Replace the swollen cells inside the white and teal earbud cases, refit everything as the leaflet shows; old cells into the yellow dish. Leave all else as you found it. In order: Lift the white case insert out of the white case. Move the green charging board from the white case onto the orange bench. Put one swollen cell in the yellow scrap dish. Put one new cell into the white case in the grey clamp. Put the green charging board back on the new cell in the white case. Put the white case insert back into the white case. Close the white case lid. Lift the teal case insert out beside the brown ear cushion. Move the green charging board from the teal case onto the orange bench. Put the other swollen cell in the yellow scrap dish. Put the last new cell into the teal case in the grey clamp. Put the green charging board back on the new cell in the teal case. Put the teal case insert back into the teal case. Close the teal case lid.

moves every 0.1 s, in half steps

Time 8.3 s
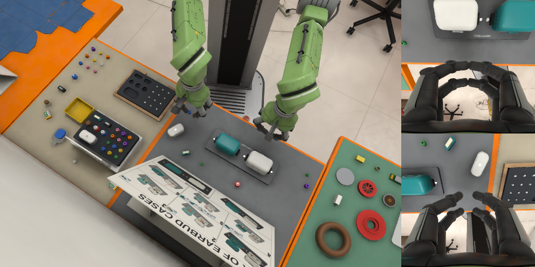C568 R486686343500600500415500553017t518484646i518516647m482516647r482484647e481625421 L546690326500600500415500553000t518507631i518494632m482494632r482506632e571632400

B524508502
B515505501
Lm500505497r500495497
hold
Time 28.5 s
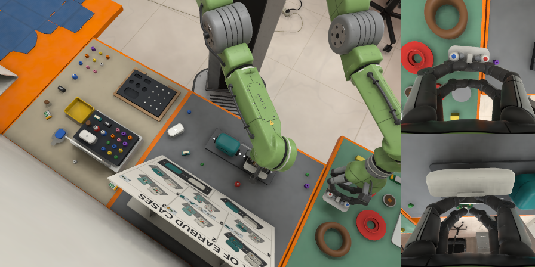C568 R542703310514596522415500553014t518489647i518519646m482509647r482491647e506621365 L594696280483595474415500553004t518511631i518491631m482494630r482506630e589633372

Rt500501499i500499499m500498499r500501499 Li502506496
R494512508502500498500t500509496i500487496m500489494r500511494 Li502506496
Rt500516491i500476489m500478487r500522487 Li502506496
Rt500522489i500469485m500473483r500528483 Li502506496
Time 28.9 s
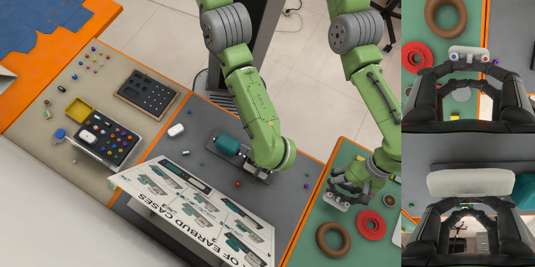C568 R542703310514596523415500553014t518489647i518519646m482505645r482494645e506621365 L594696280483595474415500553004t518511631i518491631m482494630r482506630e589633372

Li502506496
Rt500522488r500526484 Li502506496
Li502506496
Li502506496
Li502506496
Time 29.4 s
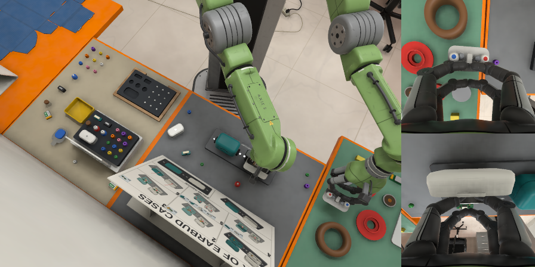C568 R542703310514596523415500553014t518489647i518519646m482505645r482495645e506621365 L594696280483595474415500553004t518511631i518491631m482494630r482506630e589633372

Li502506496
Li502506496
R494510508 Li502506497
R494502506 Li502506497
R494492504 Lt500495497i502506497
R496482504 Li502506496
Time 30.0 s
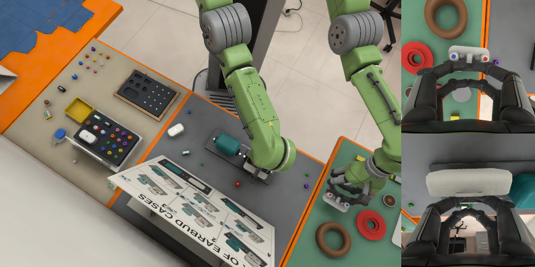C568 R541702310514596523415500553014t518489647i518519647m482505645r482495645e506621365 L594696280483595474415500553004t518511631i518491631m482494630r482506630e589633372

R498472502t500519490i500472487m500477487r500522487 Li502506496
R498456502t500513494i500481493m500486493r500514493e498496502 Li502507496e500496496
R498444504t501510495i500485494m500489495r500510495 Li502507496e500502496
R494440504t501511495i500484494m500487494r500512494 Li502507496
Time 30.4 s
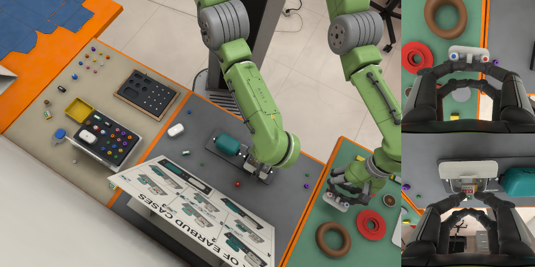C568 R541692310515596523415501553014t518489646i518519647m482505645r482494645e505620367 L594696280483595474415500553004t518511631i518491631m482494630r482506630e589633373

R482444506t500513494i500480492m500484492r500515492 Li502506496
R456456515502500500500t500515493i500477490m500482490r500519490 Li501506496
R429474522t500517491i500474488m500479488r500521488 Li501506496
R407488528t500519490i500471486m500476486r500524486 Li501507496
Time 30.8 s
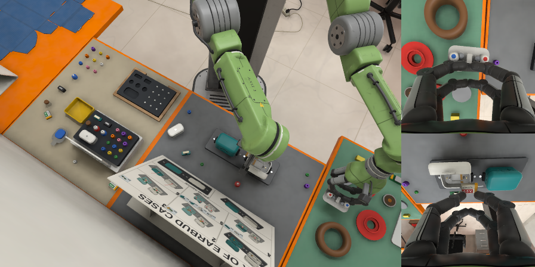C568 R531685313515596523415501553014t518490646i518519647m482505645r482495645e499619372 L594696280483595474415499553004t518511631i518491631m482494630r482506630e589633372

R395496533504500500500t500521489i500469485m500474484r500526484 Li501507496
R393500535 Li501507496
R393502533i500469484 Li501507496
R393502533502498500500 Li501507496
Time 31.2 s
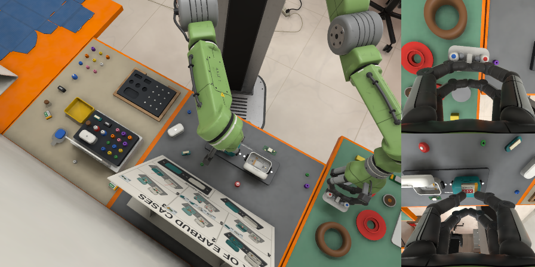C568 R508684319516596524415501553014t518490646i518519647m482505645r482495645e489621380 L594696280483595474415500553004t518511631i518491631m482494630r482506630e589633372

R393502533 Li501507496
R393502533502500500500 Li501506497
R393502533
R393502533504500502500
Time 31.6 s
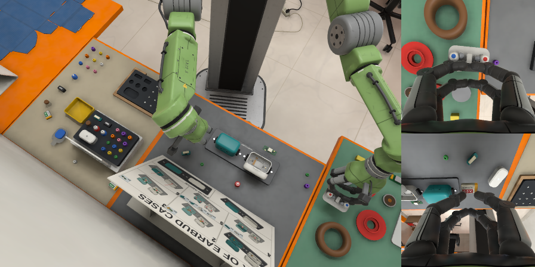C568 R485684326517596524415502553014t518490646i518519647m482505645r482495645e480621388 L594696280483595474415500553004t518511631i518491631m482494630r482506630e589633372

R391502533
R391502533
R393502533502500500500
R393502535e466498505 Le500498498
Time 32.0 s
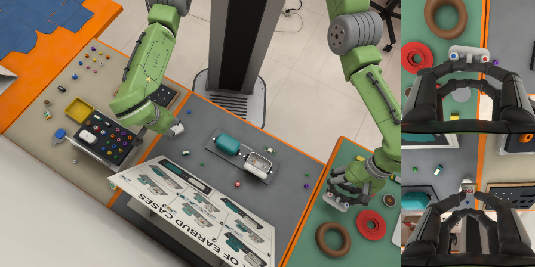C568 R465685332517595525416501554014t518490646i518519647m482505645r482495645e473619391 L594696280483595474415500553004t518511631i518491631m482494630r482506630e589633372

R393502533e464498501
R395502533e464494497
R393500533502498502500e460492495
R393500533e458496493
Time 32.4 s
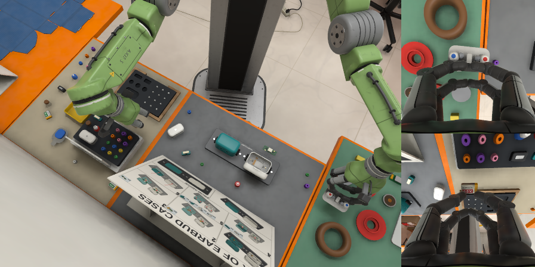C568 R440685339517595526415501553014t518490646i518519647m482505645r482495645e465618392 L594696280483595474415500553004t518511631i518491631m482494630r482506630e589633372

R395500533502500500500e456502491 Le500500498
R395500533
R395500533
R395500533
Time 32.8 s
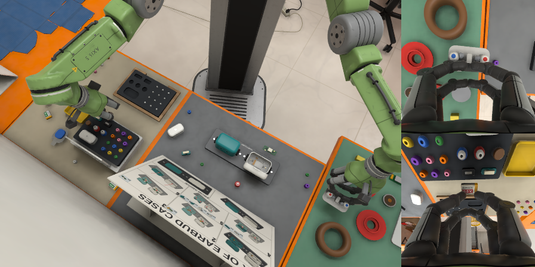C568 R417685346518595527416501554014t518490646i518519647m482505645r482495645e454617390 L594696280483595474415500553004t518511631i518491631m482494630r482506630e589633372

R397498530
R397498530502500502500
R397500532
R403506530
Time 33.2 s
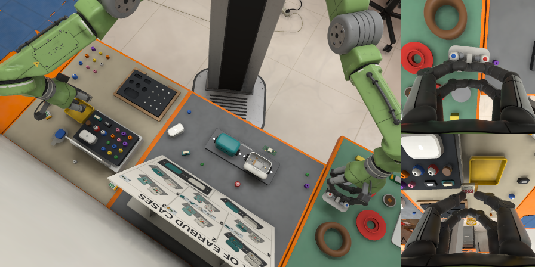C568 R394686353519594528416501554014t518490646i518519647m482505645r482495645e441614387 L594696280483595474415500553004t518511631i518491631m482494630r482506630e589633372

R415516526
R442532517
R470546511
R490550504500500502500
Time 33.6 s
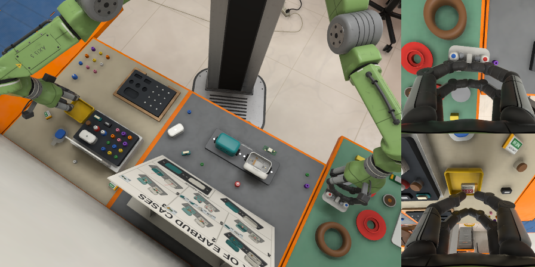C568 R383694356519594528416501554014t518490646i518519647m482505645r482495645e431614385 L594696280484595474415500553004t518511631i518491631m482494630r482506630e589633372

R500542500
R504524500
R504508500
Rt500516492i500477490m500481490r500519490
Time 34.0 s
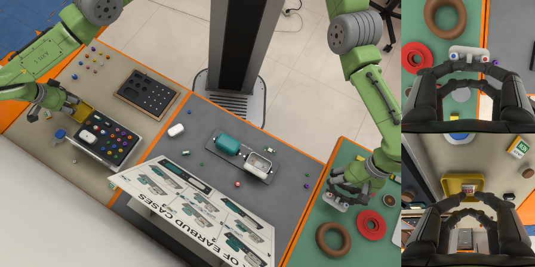C568 R383699356518594528416500554014t518490646i518519647m482505645r482495645e430617384 L594696280484595474415500553004t518511631i518491631m482494630r482506630e589633372

Rt500510496i500485494m500489495r500511495
R502498502
hold
R506498508
